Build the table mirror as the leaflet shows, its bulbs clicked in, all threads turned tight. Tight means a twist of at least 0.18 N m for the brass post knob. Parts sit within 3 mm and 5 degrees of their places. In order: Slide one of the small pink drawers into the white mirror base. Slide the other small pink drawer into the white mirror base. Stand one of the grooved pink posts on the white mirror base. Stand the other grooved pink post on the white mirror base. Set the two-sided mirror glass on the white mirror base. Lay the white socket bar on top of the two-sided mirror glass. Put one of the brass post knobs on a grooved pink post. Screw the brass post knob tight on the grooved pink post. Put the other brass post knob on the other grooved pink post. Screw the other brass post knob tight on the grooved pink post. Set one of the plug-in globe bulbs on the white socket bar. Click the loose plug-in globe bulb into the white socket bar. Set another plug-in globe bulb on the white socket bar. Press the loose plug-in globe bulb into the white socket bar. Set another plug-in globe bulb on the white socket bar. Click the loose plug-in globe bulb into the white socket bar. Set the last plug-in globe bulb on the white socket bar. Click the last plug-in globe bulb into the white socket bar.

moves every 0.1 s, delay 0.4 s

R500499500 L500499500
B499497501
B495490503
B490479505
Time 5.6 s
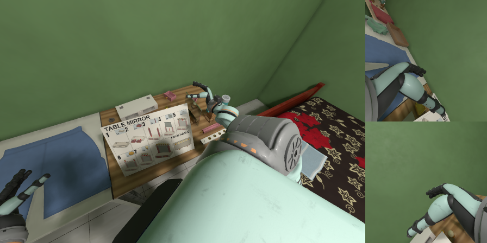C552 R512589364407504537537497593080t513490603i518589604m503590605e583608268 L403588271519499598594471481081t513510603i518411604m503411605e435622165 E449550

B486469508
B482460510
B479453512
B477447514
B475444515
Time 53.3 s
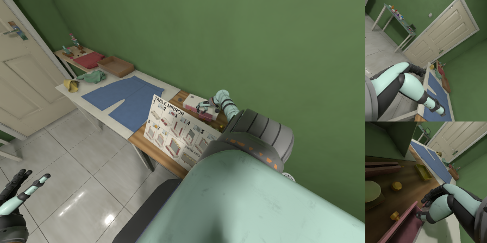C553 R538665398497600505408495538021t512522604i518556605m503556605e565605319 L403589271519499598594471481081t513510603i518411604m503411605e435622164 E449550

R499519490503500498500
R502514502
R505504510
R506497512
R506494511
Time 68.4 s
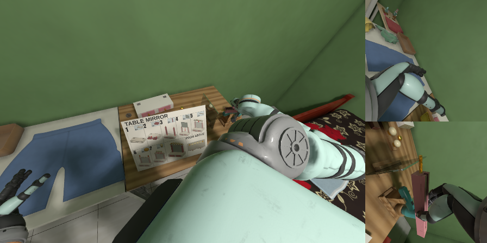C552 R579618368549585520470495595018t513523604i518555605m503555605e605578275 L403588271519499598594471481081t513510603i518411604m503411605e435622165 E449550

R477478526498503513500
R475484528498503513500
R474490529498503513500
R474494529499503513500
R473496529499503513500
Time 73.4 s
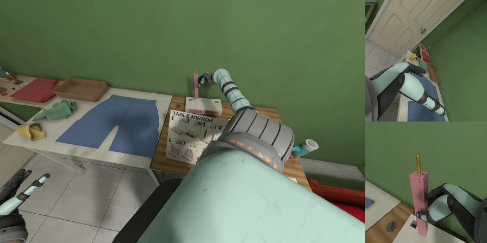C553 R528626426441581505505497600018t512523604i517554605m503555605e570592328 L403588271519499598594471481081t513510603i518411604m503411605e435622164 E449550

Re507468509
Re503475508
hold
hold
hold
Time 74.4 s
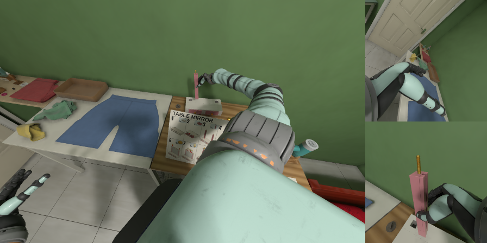C553 R527625427439579506506497600018t512523604i517554605m503555605e577573334 L403588271519499598594471481081t513510603i518411604m503411605e435622164 E449550

R496518503500501503500
R499516500
R500511498
R500505498
R500500498
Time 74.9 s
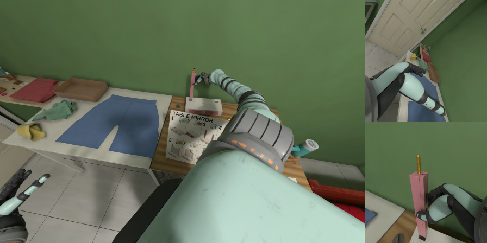C553 R522630433430571507509499600018t512523604i517554605m503555605e566583336 L403588271519499598594471481081t513510603i518411604m503411605e435622164 E449550

hold
hold
hold
hold
R500497498
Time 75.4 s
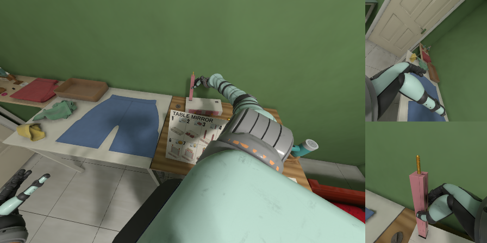C553 R522634433430571507509499600018t512523604i517554605m503555605e564586336 L403588271519499598594471481081t513510603i518411604m503411605e435622164 E449550

hold
R500497498
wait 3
R501500498
R501502499500499501500
R500503499
R500503499
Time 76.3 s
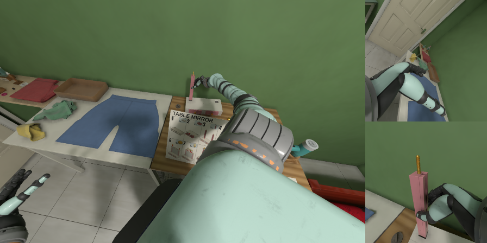C553 R522633432430571507509499600018t512523604i517554605m503555605e565586336 L403588271519499598594471481081t513510603i518411604m503411605e435622164 E449550

R500503498
R500502498
R500502499
R500502499
R500503498
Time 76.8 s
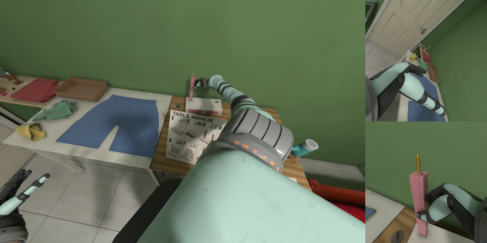C553 R522636432429570507508499600018t512523604i517554605m503555605e562588336 L403588271519499598594471481081t513510603i518411604m503411605e435622164 E449550

R500503498
R500503499
R500503499
R500502498
R500502498
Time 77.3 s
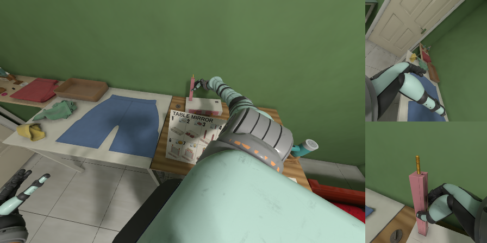C553 R522639432429570507508499600018t512523604i517554605m503555605e560589336 L403588271519499598594471481081t513510603i518411604m503411605e435622164 E449550

R501503498
R500503499
R500502499
R500502498
R500503498
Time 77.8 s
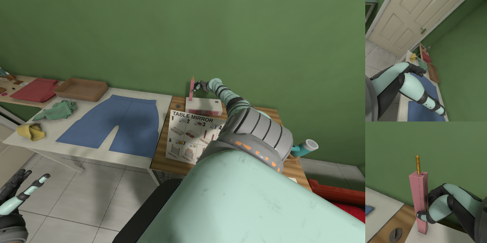C553 R522642432429570507508499600018t512523604i517554605m503555605e558591336 L403588271519499598594471481081t513510603i518411604m503411605e435622164 E449550

R500503499
hold
hold
Rt502515496i500491497m500494498
Rt501505499i500497499m500498499
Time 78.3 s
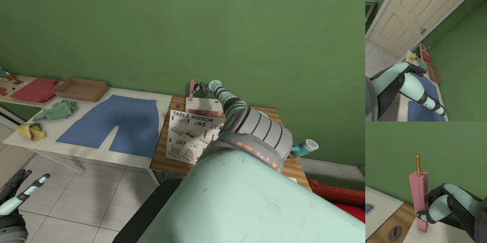C553 R522644432429570507509499600018t512523604i517554605m503555605e555591337 L403588271519499598594471481081t513510603i518411604m503411605e435622164 E449550

Rt500499500i500501500m500501500
Rt500499500i500501500
Rt500498500i500502500m500502500
Rt500498500i500502500m500502500
Rt500495500i500506500m500507500
Rm500506500
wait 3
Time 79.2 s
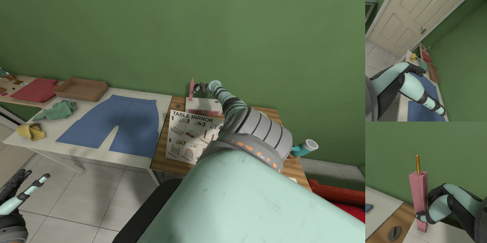C553 R522645433429570507509499600025t513520604i518557605m503558606e555591337 L403588271519499598594471481081t513510603i518411604m503411605e435622164 E449550

hold
R502496498
R510489498
R518480497
R519471497
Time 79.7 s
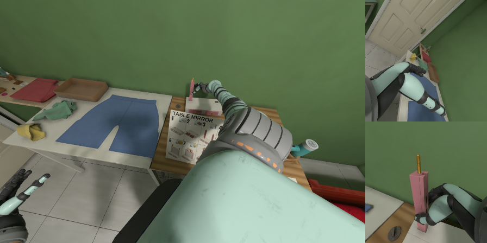C553 R522644433429570507509499600034t512516604i518562605m503563606e555591337 L403588271519499598594471481081t513510603i518411604m503411605e435622164 E449550

R517465497
R510460496
R503458496e526473498
R499457495
R498458493
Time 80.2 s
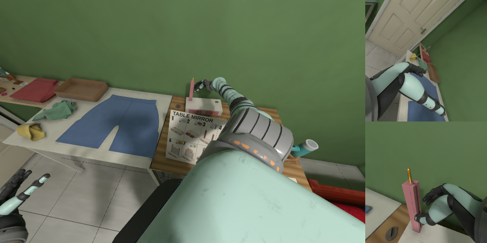C553 R529635432429570507509499600034t513516604i518562605m503563606e566586335 L403588271519499598594471481081t513510603i518411604m503411605e435622164 E449550

R498464484
R497473475
R495487467
R494499463
R495503470
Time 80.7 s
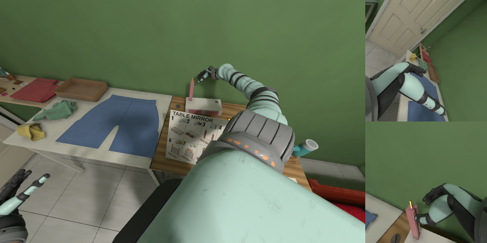C553 R530613429429570507509499600034t513516604i518562605m503563606e580570332 L403588271519499598594471481081t513510603i518411604m503411605e435622164 E449550

R497503480
R498502490
hold
hold
hold
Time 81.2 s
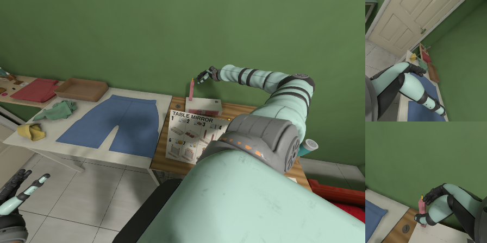C552 R527610414429570507509499600034t513516604i518562605m503563606e590556326 L403588271519499598594471481081t513510603i518411604m503411605e435622164 E449550

B500500501
B496497509
B488491522
B480484537
B473478550
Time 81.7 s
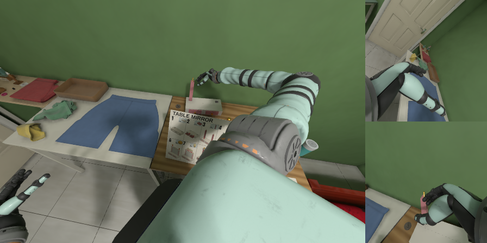C553 R527611412429570507509499600034t513516604i518562605m503563606e590556325 L403588271519499598594471481081t513510603i518411604m503411605e435622164 E449550

R506499499 B468474561
B466472567
B465471568
B466472566
B469474560
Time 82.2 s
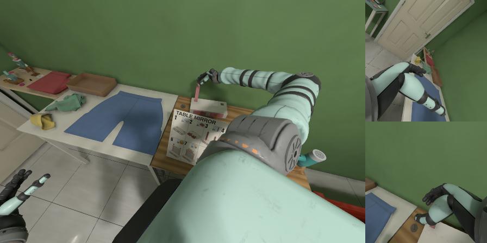C553 R528611412429570507509499600034t513516604i518562605m503563606e592556325 L404589271519499598594470481081t513510603i518411604m503411605e437622164 E449550

B474478551
B481484538
B488491523
hold
hold
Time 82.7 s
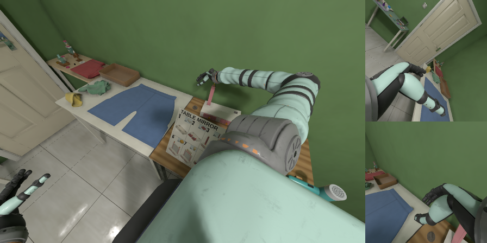C552 R527611412429570507509499600034t513516604i518562605m503563606e589556327 L403588271519499598594471481081t513510603i518411604m503411605e437622163 E449550

hold
hold
hold
hold
hold
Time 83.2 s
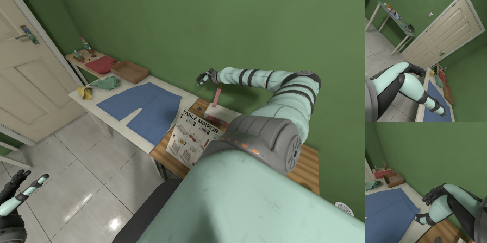C553 R527611412429570507508499600034t513516604i518562605m503563606e589555326 L402588271519499598594471481081t513510603i518411604m503411605e434622164 E449550

hold
hold
hold
R500499499
R501503496499498497500
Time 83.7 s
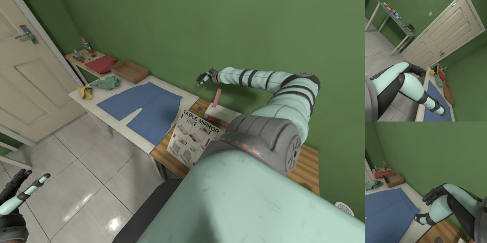C553 R527611412429570507509499600034t513516604i518562605m503563606e589556325 L403588271519499598594471481081t513510603i518411604m503411605e435622164 E449550

R503512489498494492500
R505524479496488486500
R508533469494480480500e501508498
R512539459492472477500e500508499
R516542448489464476500
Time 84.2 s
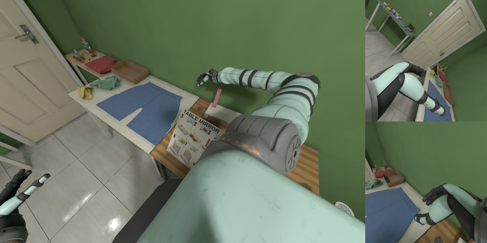C553 R528613411431573504506500600034t513516604i518562605m503563606e590557325 L403588271519499598594471481081t513510603i518411604m503411605e435622164 E449550

R520540439488456477500
R525535432487448481500
R529526430485442486500
R532517433484438493500
R533510439483436501500e498516498
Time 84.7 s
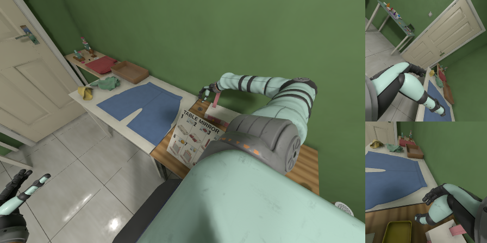C552 R535635388473590466460521589034t513516604i518562605m503563606e591562324 L403589271519499598594471481081t513510603i518411604m503411605e435622164 E449550

R532505447482438508500e498518497
R530501457482443513500e497514499
R527499468482449515500e496513499
R523498476484456516500e496511500
R517499483487466514500e497508500
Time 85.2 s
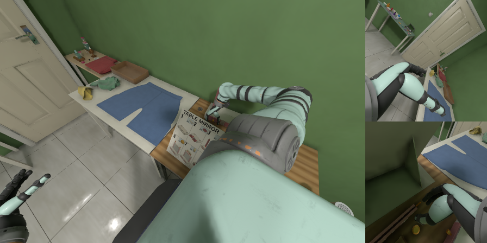C553 R554646352537579452409541497034t513516604i518562605m503563606e591569321 L403588271519499598594471481081t513510603i518411604m503411605e435622164 E449550

R512499489490475511500e498506500
R507499494493485507500e498504500
R503498497497494503500
R500498499
hold
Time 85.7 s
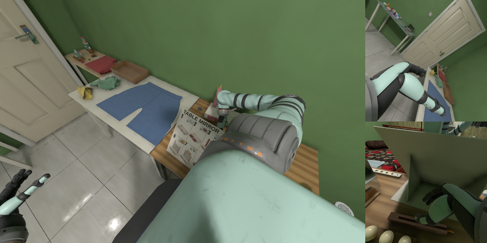C553 R566647339549581467434509425034t513516604i518562605m503563606e590574320 L403588271519499598594471481081t513510603i518411604m503411605e435622164 E449550

hold
hold
hold
R500499499
R500499500
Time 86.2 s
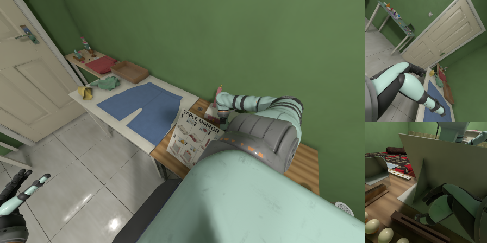C553 R568647337548582468445500416034t513516604i518562605m503563606e590575320 L403588271519499598594471481081t513510603i518411604m503411605e435622164 E449550

R500499500
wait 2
R499510499t500498500i500502500m500502500
R499523498
R499530499
R500531499
R500525499
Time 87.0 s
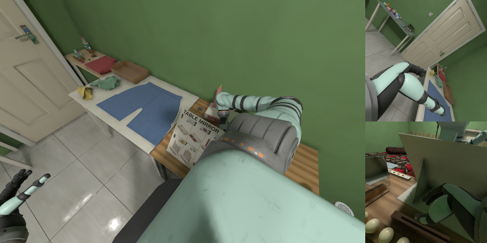C552 R568649338548582468445500416034t512516604i518563605m503563606e589577320 L403588271519499598594471481081t513510603i518411604m503411605e435622164 E449550

R499516499
R499507499
hold
hold
R505507496
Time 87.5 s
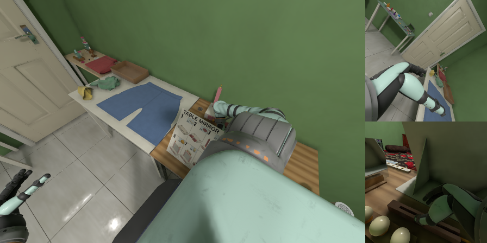C553 R568664337548582468445499417037t512514604i518564605m503565606e583589319 L403588271519499598594471481081t513510603i518411604m503411605e435622164 E449550

R510515493
R511516493
R509514494501499500500
R507512494
R506509495e498509493
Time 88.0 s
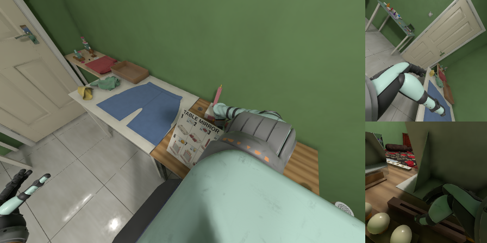C552 R570669336548582468445500417037t512514604i518564605m503565606e582592317 L403589271519499598594471481081t513510603i518411604m503411605e435622164 E449550

R503504497
R500500498
hold
hold
Rt500503500i500498500m500497500
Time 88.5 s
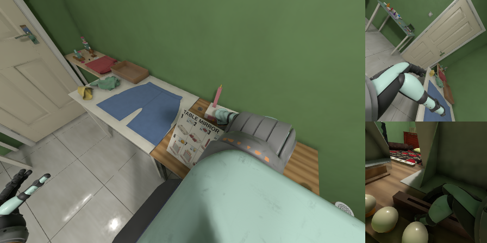C552 R574675334548582469445500416037t512514604i518564605m503565605e581596314 L403588271519499598594471481081t513510603i518411604m503411605e435622164 E449550

Rt500506500i500495500m500495500
hold
Rt500505500i500496500m500495500
Rt500504500i500496500m500495500
Rt500504500i500496500
Rt500504500i500496500m500495500
Rt500499500i500495500m500495500
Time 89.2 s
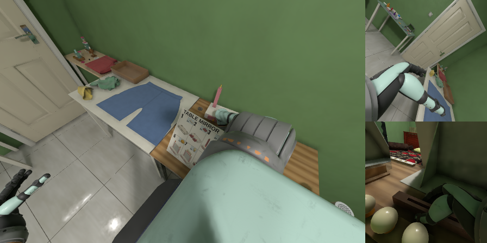C552 R574675334548582469445500416029t512519604i518560605m504561605e581596314 L403588271519499598594471481081t513510603i518411604m503411605e435622165 E449550

Rt500501500i500499500m499500500
Rt501509498i500496499m500499499
Rt502518494i500492497m500497498
Rt502522493i499488496m500495498
Rt501514496i499492497m500496499
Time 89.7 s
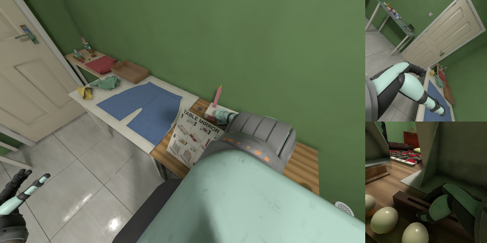C552 R574675334548582469446500416022t512521605i518555606m504555605e581596314 L403588271519499598594471481081t513510603i518411604m503411605e435622165 E449550

Rt501512497
hold
Rt501513496
hold
R500497499
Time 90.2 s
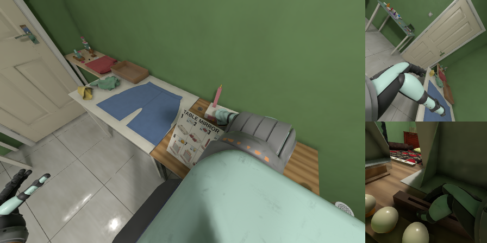C553 R574675333548582469446500416019t513524604i517556605m504556605e581596314 L403588271519499598594471481081t513510603i518411604m503411605e435622164 E449550

R500489499
R500480500501501499500
R501473502502503498500
R502470504504505497500i500491498m500495498
R505474507507509496500t501515495i500489497m500494498
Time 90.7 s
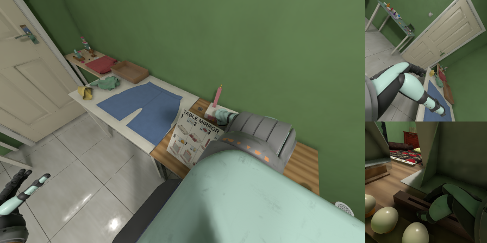C553 R574674333548582469446500416019t513524604i517556605m504556605e582595314 L403588271519499598594471481081t513510603i518411604m503411605e435622164 E449550

R507479509510512494500t502517494i500488496
R507482510511513494500t502518494i500487496
R507484511511514494500
R507486511511514493500m500493497e510489492
R507486511512513493500
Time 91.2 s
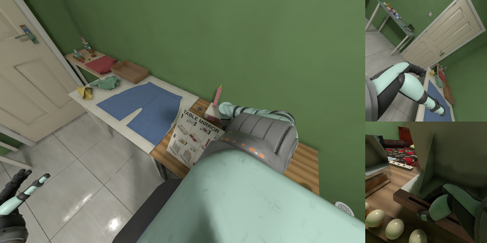C553 R575661336550582471437511423019t512524604i517556605m503556605e591583313 L403588271519499598594471481081t513510603i518411604m503411605e435622164 E449550

R507485511512513493500
R507485511511513493500
R506485511511513493500
R506486511511513493500
R507487511512513493500
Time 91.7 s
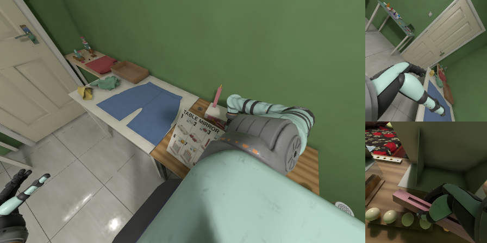C553 R580653343554581476423535446018t512524604i518555605m503556605e597575309 L403588271519499598594471481081t513510603i518411604m503411605e435622164 E449550

R507487511512513494500
R506487511511513494500
R506488511511513493500
R507489511512513493500e504496494
R507490511512513493500e504497493
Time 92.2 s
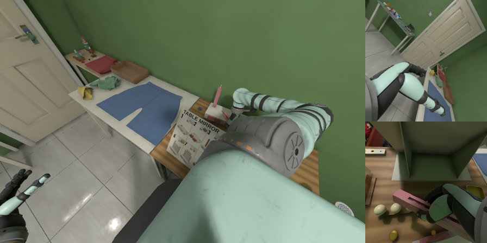C553 R584646349559578479419554476018t512524604i518555605m503556605e601569306 L403588271519499598594471481081t513510603i518411604m503411605e435622164 E449550

R507491511511513493500e503496495
R506492511511513493500e502497497
R506492511512513493500
R506493511512513493500
R507494511511513493500
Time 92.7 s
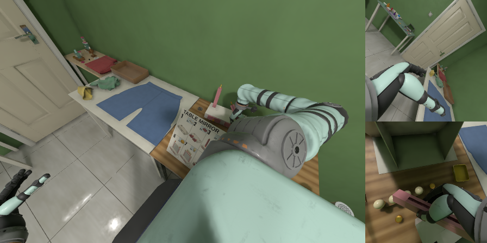C553 R588641356564574480426566510018t512524604i518555605m503556605e603565303 L403588271519499598594471481081t513510603i518411604m503411605e435622164 E449550

R507494511511513493500
R507494511512513493500
R506495511512513493500
R506496511511513493500
R506496512511513493500
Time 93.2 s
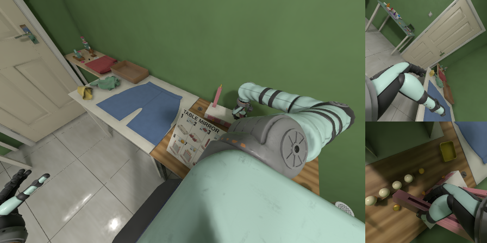C553 R593638362568570478442570541018t512524604i518555605m503556605e603564302 L403588271519499598594471481081t513510603i518411604m503411605e435622164 E449550

R506497512512513493500
R507498512512513493500
R507498511511513493500
R507498511511513493500
R507498511512513493500
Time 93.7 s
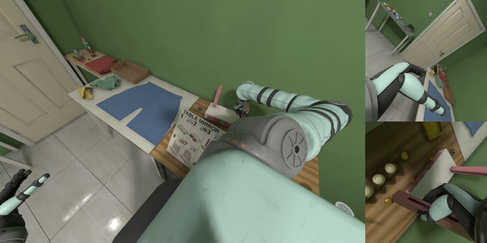C553 R597636369571566474465564568018t512524604i518555605m503556605e602565304 L403588271519499598594471481081t513510603i518411604m503411605e435622164 E449550

R507499511512513493500
R506499512511513493500e492514507
R506499512511513493500
R507499511511513493500
R507499511511512493500
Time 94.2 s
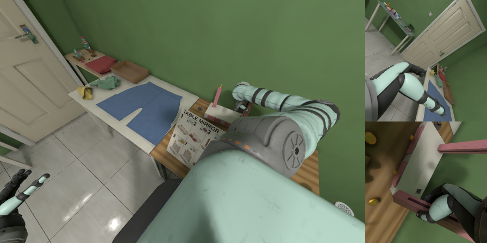C553 R601636375572562470491552585018t512524604i518555605m503556605e600567307 L403588271519499598594471481081t513510603i518411604m503411605e435622164 E449550

R506499512512512493500
R507499512512513493500
R507500511511513493500
R507501511511513493500
R506505511511512494500
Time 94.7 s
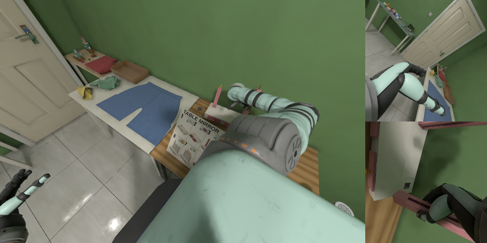C553 R606637382572559464522530593018t513524604i518555605m503556605e594576313 L403588271519499598594471481081t513510603i518411604m503411605e435622164 E449550

R505509509509510495500
R503512504506506496500
R501512501
R500509499
R499506498
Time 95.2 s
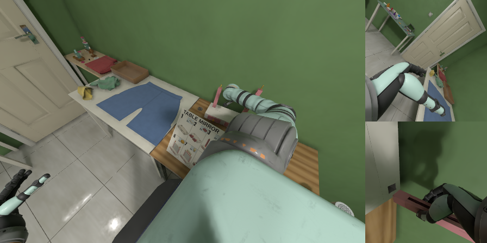C553 R610639389570558458547507588018t513524604i518555605m503556605e585584320 L403588271519499598594471481081t513510603i518411604m503411605e435622164 E449550

R499502499
hold
R500498499
hold
hold
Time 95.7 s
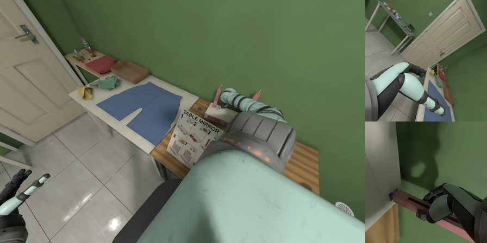C553 R610645390570558458550502586018t513524604i518555605m503556605e582588321 L403588271519499598594471481081t513510603i518411604m503411605e435622164 E449550

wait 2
R499499499500500499500
R499500499499500498500
R499500499499499497500
hold
R500499498500500498500
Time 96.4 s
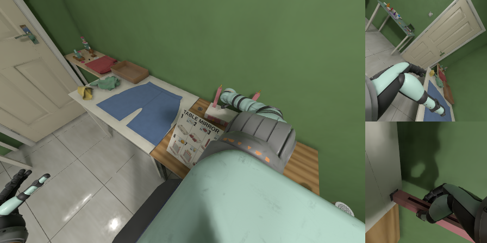C553 R610645390570557458550502587018t513524604i518555605m503556605e581588321 L403588271519499598594471481081t513510603i518411604m503411605e435622164 E449550

hold
hold
hold
R499499499
R499501499501499500500
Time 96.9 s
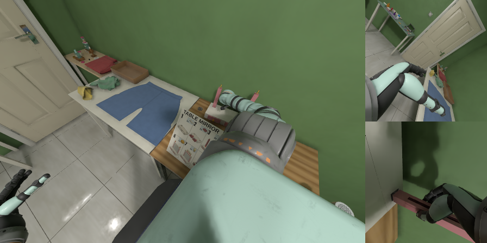C553 R611646389573554458549501587018t513524604i518555605m503556605e580589322 L403588271519499598594471481081t513510603i518411604m503411605e435622164 E449550

R500503499
R500503499
R500503499
R500503499
R500503499
R499503499
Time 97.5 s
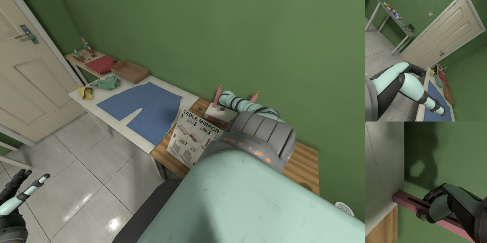C553 R611648390573554459549501587018t513524604i518555605m503556605e580589322 L403588271519499598594471481081t513510603i518411604m503411605e435622164 E449550

R499503499
R500503499
R500503499
R499503499
R499503499
